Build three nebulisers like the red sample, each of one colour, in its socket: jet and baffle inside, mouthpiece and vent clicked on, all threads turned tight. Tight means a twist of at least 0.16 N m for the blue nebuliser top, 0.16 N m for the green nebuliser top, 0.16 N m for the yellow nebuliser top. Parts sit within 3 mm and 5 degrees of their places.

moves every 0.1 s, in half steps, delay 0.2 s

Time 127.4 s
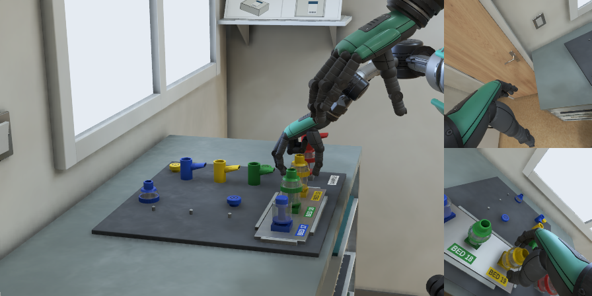C516 R542619615501600501400501502055t515511624i524582625m506582626r490540565l479538559e620569683 L546554483500600500599500511096t515512623i521394624m504394625r487393622l472396602e615557433

R498498502498420502500t500505500m500495500
R498498500498450500500t500505500i500495500m500494500
R498498500498478500500t500504500i500495500m500494500
Rt500504500i500495500m500494500
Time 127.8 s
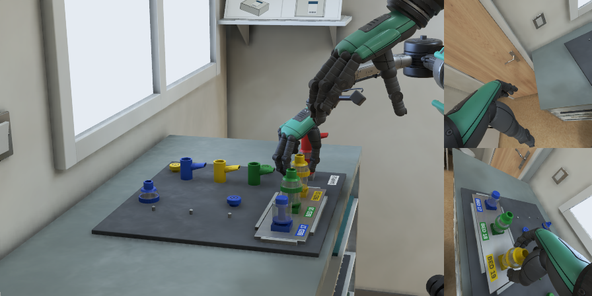C516 R542619615500600501417500444046t515516624i524577625m506577626r490540566l479539559e625569684 L546554482500600500599500511096t515512623i521394624m504394625r487393622l472396602e615557433

Rt500499500i500498500m500494500
R502500500t500504500m500498499
Rt501511498i499496499m500497498r500500498l500500498
Rt502517497i499494499m500495498r500500497l501500497
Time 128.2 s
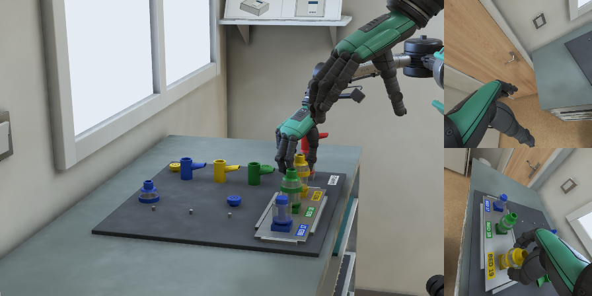C516 R542619615500600500420500440042t515516624i524574626m506572626r490540566l479539559e626569684 L546554482500600500599500511096t515512623i521394624m504394625r487393622l472396602e615557433

Ri499493499m500493498
Rt501515498i499491499m499491498r500500497l501501497
R500500500500510500500r500500497
R500502500500534500500l500500498
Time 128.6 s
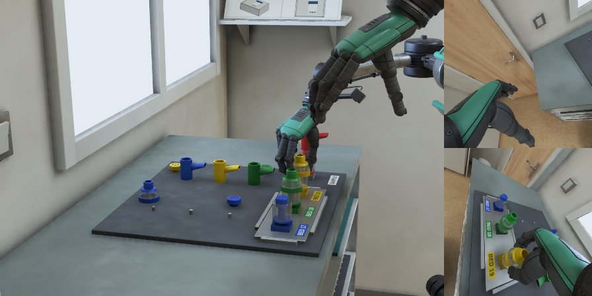C516 R542619615500600500420500440039t515519624i524574626m506573625r490540563l479540556e626569684 L546554482500600500599500511096t515512623i521394624m504394625r487393622l472396602e615557433

R502502500500562500500t501515497m500492498r500500497l500500498
R502502500500586500500
R502502498500600500500r500501497l500501498
R500502498500610500500e413500487
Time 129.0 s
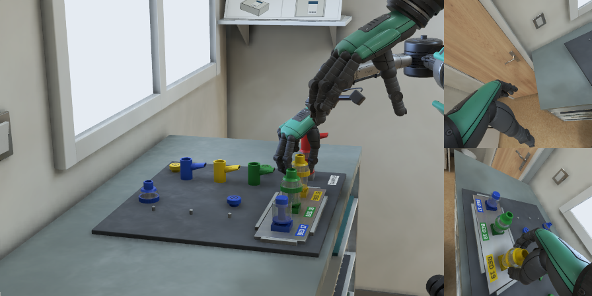C516 R542619615500600500404500473039t514519624i523573626m506573626r491540559l479540553e624569684 L546554482500600500599500511096t515512623i521394624m504394625r487393622l472396602e615557433

R500502500500614500500
R500502500502616500500t502515497r499501499l500501499e373492460
R500502498502614500500t502511499i500494499m500494499
R500502498502598498500t500503500i500498500m500498500r501500500
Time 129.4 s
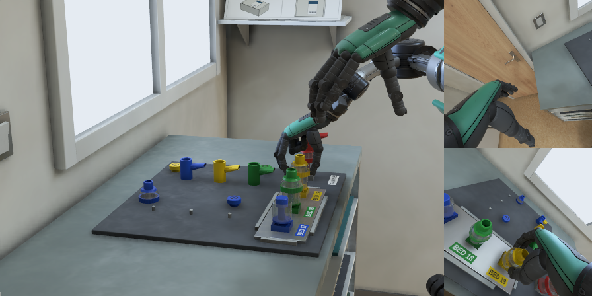C516 R542619615500600499407500538039t514519624i523573626m506573626r491541557l479541552e605569679 L546554482500600500599500511096t515512623i521394624m504394625r487393622l472396602e615557433

R500502498502576498500t500499500i500501500m500501500r501499501l500499501
R502502500502542498500t500499500i500502500m500501500
Rt501499500i500502500m500502500
R502500500500502498500t501498500i500503500m500502500
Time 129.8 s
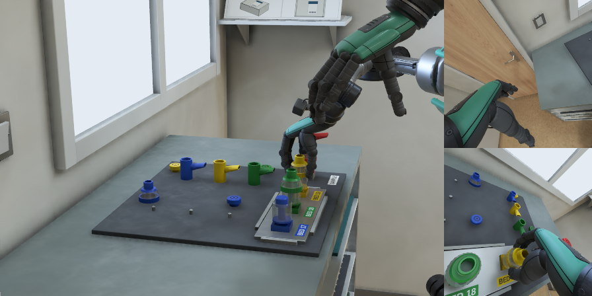C516 R542620615499600500448500585043t513517624i524574626m506574626r491541558l478541552e590569671 L546554482500600500599500511096t515512623i521394624m504394625r487393622l472396602e615557433

R502500500t501494500i500507500m500507500r499500501l501500501
Rr499500503l500500502
Rt501497500m500505499r500499504l501498503
Rl500499505
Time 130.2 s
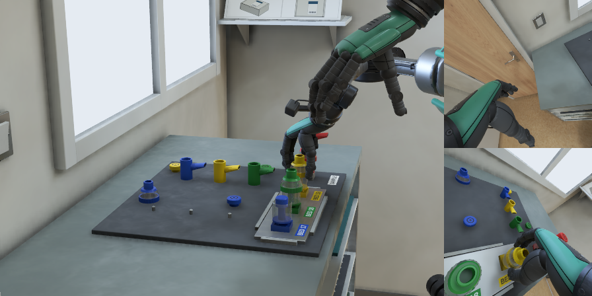C516 R542620615500600500449500586051t514513624i524579626m506579626r491540558l479541553e589569671 L546554482500600500599500511096t515512623i521394624m504394625r487393622l472396602e615557433

R500498500500484500500r500500502
R500498500500458500500r500500502
R500498502500428500500l500500502
R502498502500404500500r500500502
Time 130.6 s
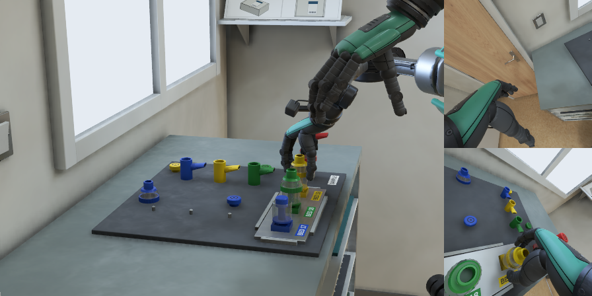C516 R542620615500600500443500582055t515511624i524582626m506582625r491540562l478539558e592568673 L546554482500600500599500511096t515512623i521394624m504394625r487393622l472396602e615557433

R502498502500388500500
R502498500500384500500r499500502
R502498500498386500500
R500500500498390500500
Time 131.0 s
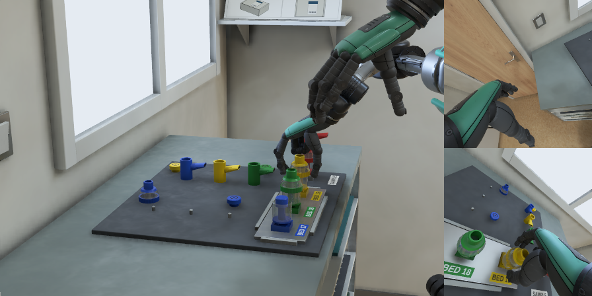C516 R542620615501600501404501529055t515511624i524582626m506582625r491540565l478539559e613569682 L546554482500600500599500511096t515512623i521394624m504394625r487393622l472396602e615557433

R498498502498398502500t500505500i500495499m500495500r500501501
R498498502498412502500
R498498500498436502500t500505500i500495500m500495500
R498498500498468500500t500504500i500495500m500495500
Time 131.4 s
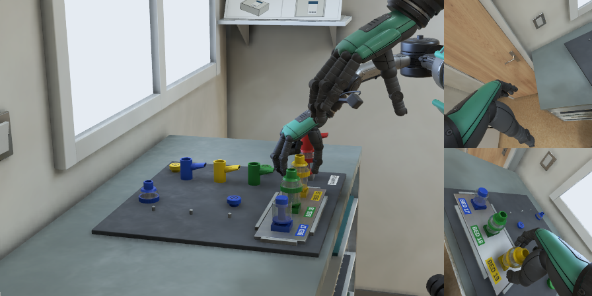C516 R542619615500600501409501458051t515514624i524579625m506580625r490540566l478539560e625569684 L546554482500600500599500511096t515512623i521394624m504394625r487393622l472396602e615557433

R500498500498490500500t500504500m500495500
Rt500504500i500495500m500495500
Rt500499500i500501500m500495500
Rt501505499i499498499m500499499r500500499
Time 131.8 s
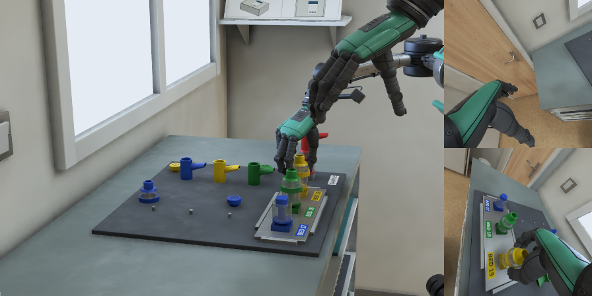C516 R542619615500600500420500440042t515517625i524574625m506574625r490540566l478539560e626568684 L546554482500600500599500511096t515512623i521394624m504394625r487393622l472396602e615557433

Rt501512498i499496499m500497499r500500497l501500498
Rt501517497i499493499m500495498
Rm500493498r500500497l501500497
Ri499491499m500492498r500500497
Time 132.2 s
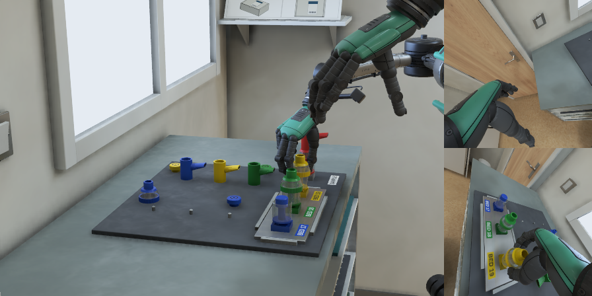C516 R542619615500600500420500440040t515519624i524574625m506574625r490540564l479539558e626568684 L546554482500600500599500511096t515512623i521394624m504394625r487393622l472396602e615557433

R500502500500518500500r500500497l501500498
R500502500500546500500r500500497l500500498
R502504498500574498500
R502504498500592500500r500500497l500500498
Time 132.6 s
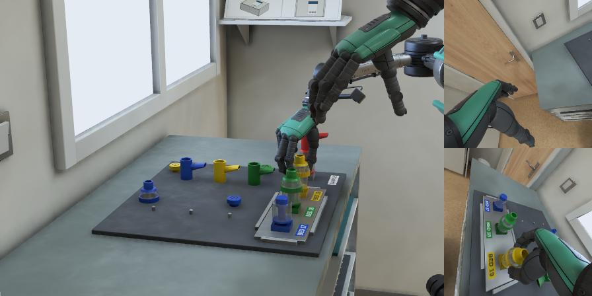C516 R542619615500600500413500451039t514519624i524574625m506573625r490540561l479539555e626568684 L546554482500600500599500511096t515512623i521394624m504394625r487393622l472396602e615557433

R502502498502604500500
R500502500502612500500t503515497r500501497l500501498e401500481
R500502500500616500500
R500502500500618500500
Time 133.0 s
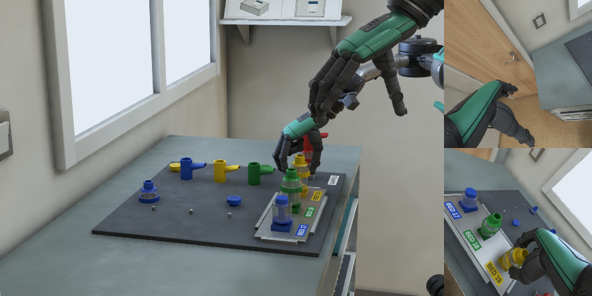C516 R542620615500600500400500507039t514519624i524574625m506573625r490540558l479540553e615569682 L546554482500600500599500511096t515512623i521394624m504394625r487393622l472396602e615557433

R500502498502608500500t501508499i500496499m500496499e379498445
R500502498502590498500t499500500i500501500m500500501r500499501l500499501
R500502498502562498500t500499500m500501500
R502502500502532498500t500499500i500502500m500502500
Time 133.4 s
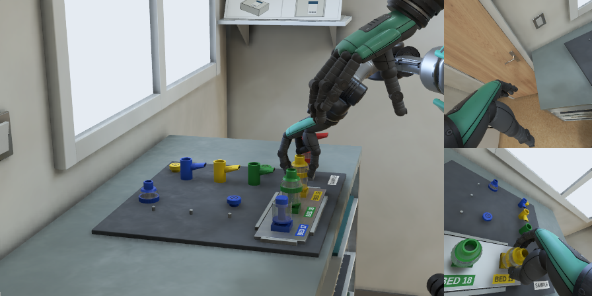C516 R542620615499600499438500578040t513518624i524574625m506574625r490541557l478540552e593568673 L546555482500600500599500511096t515512623i521394624m504394625r487393622l472396602e615557433

Rt501498500i500502500m500502499
Rt501498500i500503500m500502500
Rt501494500i500506500m500506500r500500502l501500502
Rt501495500r500500505
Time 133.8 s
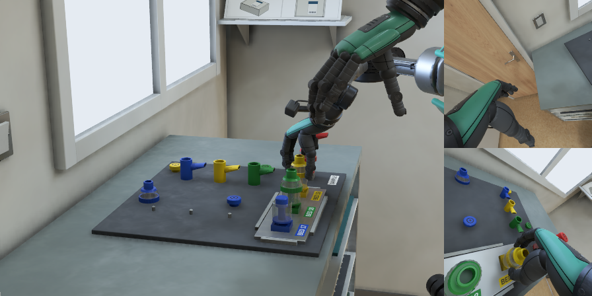C516 R542620615500600500449500586045t513516624i524577625m507576625r490540558l478539553e589569671 L546554482500600500599500511096t515512623i521394624m504394625r487393622l472396602e615556433

Rt501497500l500501504
R500498500500496500500l500500503
R500496500500474500500r500500502l500500503
R500496500498446500500r500500502
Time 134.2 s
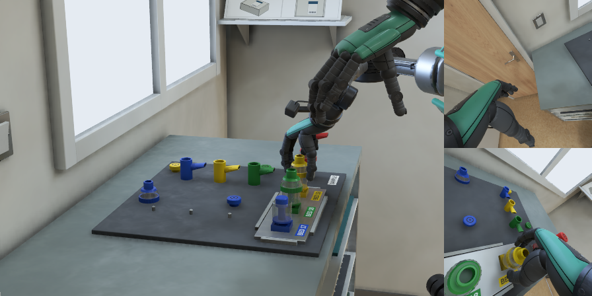C516 R542620615500600500448500586055t514512624i524582625m507582625r490540563l478540557e589569671 L546554482500600500599500511096t515512623i521394624m504394625r487393622l472396602e615556433

R500498500498416500500l500500502
R500498502500396500500r500500502
R502498502500384500500
R502498502500384500500
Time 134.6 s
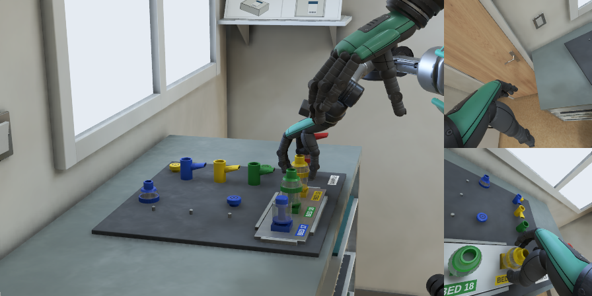C516 R542620615501600500419501558055t515512624i524582625m507582625r490540565l478540559e603569679 L546554482500600500599500511096t515512623i521394624m504394625r487393622l472396602e615556433

R500498500498386500500
R500498500498392502500t500502500i500498500m500498500
R498498500498404502500t500505500i500495500m500495500
R498498500498420502500t500505500i500495500
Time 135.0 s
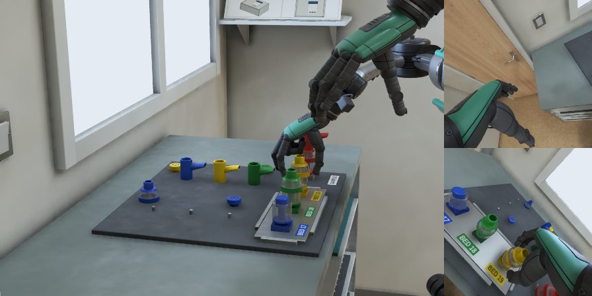C516 R542620615501600501401502483055t515512624i524582625m507582625r490540566l478540559e623568684 L546554482500600500599500511096t515512623i521394624m504394625r487393622l472396602e615556433

R498498500498450502500t500505500i500495500m500495500
R498498502498478500500t500504500i500495500m500495500
Rt500504500i500495500m500495500
Rt500499500i500498500m500498500
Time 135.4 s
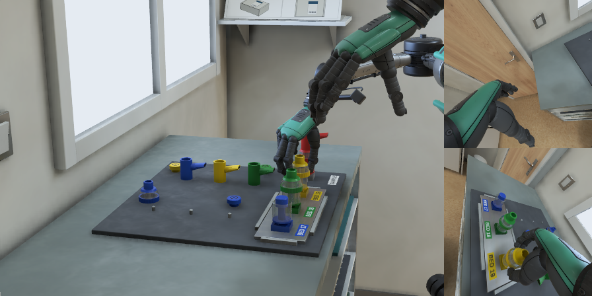C516 R542619614500600500419500441044t515517624i524576625m507576625r490540566l478540559e626568684 L546554482500600500599500511096t515512623i521394624m504394625r487393622l472396602e615556433

Rt501507499i499498499m500498499
Rt501516497i499494499m500494498r500500498l501500498
Rt502523495i499490498m499491497r500500497
Rl501500497
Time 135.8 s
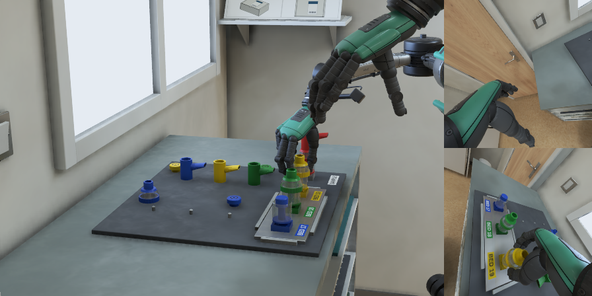C516 R542619615500600500420500440041t515518624i524574625m507574625r490540566l478540559e625568684 L546554482500600500599500511096t515512623i521394624m504394625r487393622l472396602e615556433

Ri499488498m499489497r500500497
R500500500500506500500r500500497l500500498
R500502500500522500500m500489497r500500497l500500498
R502502500500542500500
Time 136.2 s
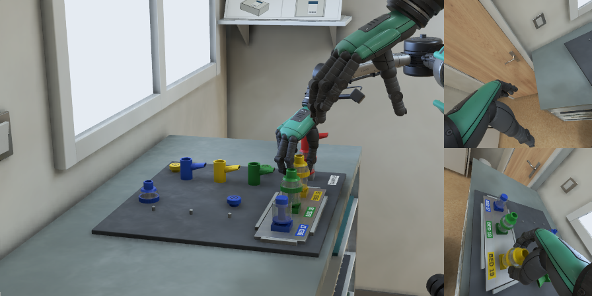C516 R542619615500600500418500442039t515519624i524573625m506573625r491539561l479540556e625568684 L546554482500600500599500511096t515512623i521394624m504394625r487393622l472396602e615556433

R502502500500560502500t502521495r500500497l500501498
R502502500500570502500
R500502500500574500500r499501498l500501498
R500502500500574500500
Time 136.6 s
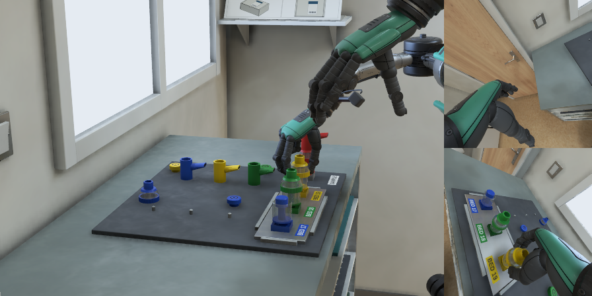C516 R542620615500600500402500480039t515520624i524573625m506573625r491539558l479541553e624568684 L546554482500600500599500511096t515512623i521394624m504394625r487393622l472396602e615556433

R500500500500574500500
R500500500500574500500r500501499l500501498e425502484
R500502500500574498500
R500500500502574498500
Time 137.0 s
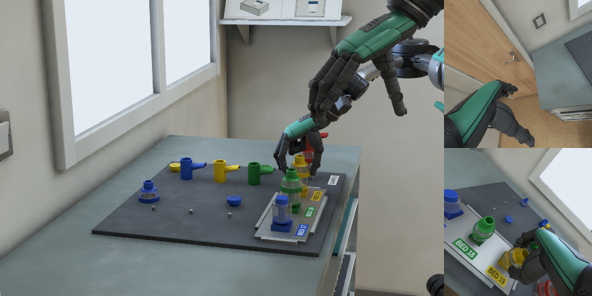C516 R542620615500600499403500524039t515520624i524573625m506573625r490540557l478541552e613569682 L546554482500600500599500511096t515512623i521394624m504394625r487393622l472396602e615557433

R500502498500574500500r500502499e413496463
R500502498500574500500
R500502500500574500500
R500502500500564498500t508521496m499487497
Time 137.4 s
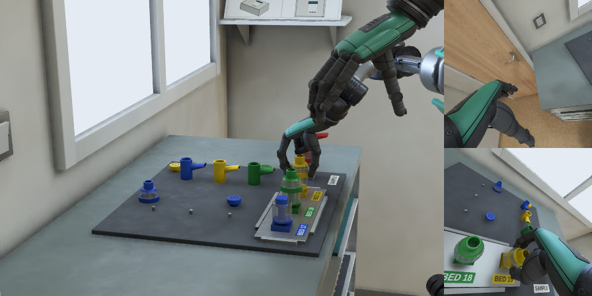C516 R542620615499600499426500567038t510520624i524572625m507574625r490542556l478542551e597568676 L546554482500600500599500511096t515512623i521394624m504394625r487393622l472396602e615557433

R500500500500538498500
Rt511521496m499487496
hold
R502500500500502500500t512521496i497491498
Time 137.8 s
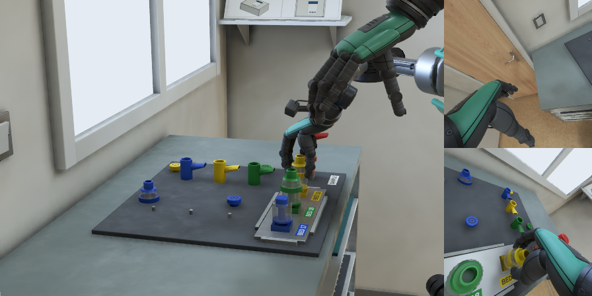C516 R541620615500600500448500585038t510520624i525571625m506574626r490543556l478542551e589569671 L546554482500600500599500511096t515512623i521394624m504394625r487393622l472396602e615557433

hold
Rt512521496
Rt510518496i498492498m500489496
Rt504508499i499497499m500495499
Rt499500500i500501500m500500501
Rt499499500i500501500m500501500
Rt500498500i500502500m500501500
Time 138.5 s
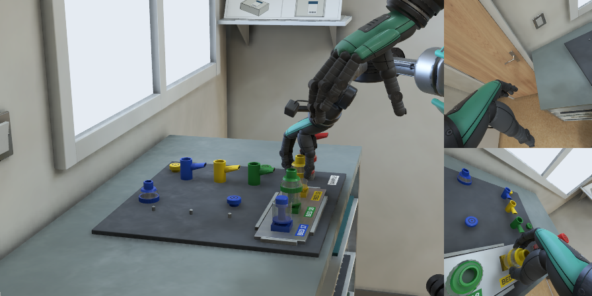C516 R541620615500600500448500585039t512519624i525572625m507575626r490543556l478542551e589569671 L546554482500600500599500511096t515512623i521394624m504394625r487393622l472396602e615557433

Rt500498500i500502500m500502499
Rt500496500i500505500m500504500
R500500500t502494500i499508500m500506500r500498503l500499501
Rt503495500m500504500r500498506l501498505
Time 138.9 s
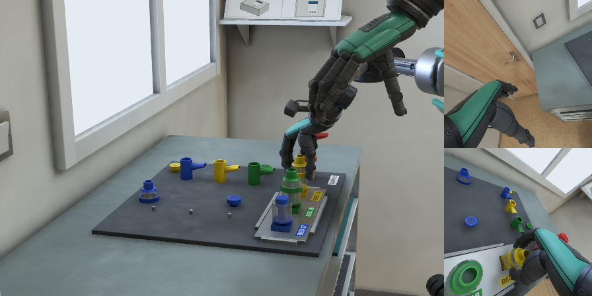C516 R542620615500600500449500586044t511517624i525575625m507577625r490543556l478542551e589569671 L546554482500600500599500511096t515512623i521394624m504394625r487393622l472396602e615557433

Rt503497500r500499505l500498504
Rt502499500i500501500r500500503l501499506
Rr500500502l500499504
Rt501500500r500500502l501499504
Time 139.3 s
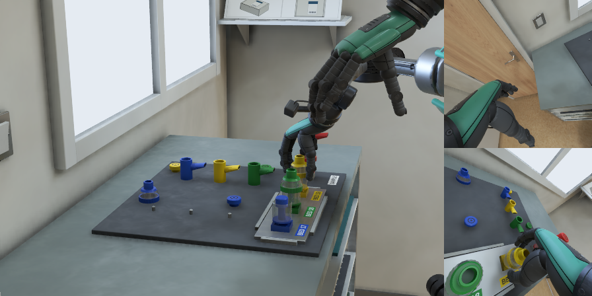C516 R542620615500600500449500586055t514512624i524582625m507582626r490541561l478540555e589569671 L546554482500600500599500511096t515512623i521394624m504394625r487393622l472396602e615557433

Rr500500502l500500502
Rr500500502
Rr500500502
R500490500
R500468500
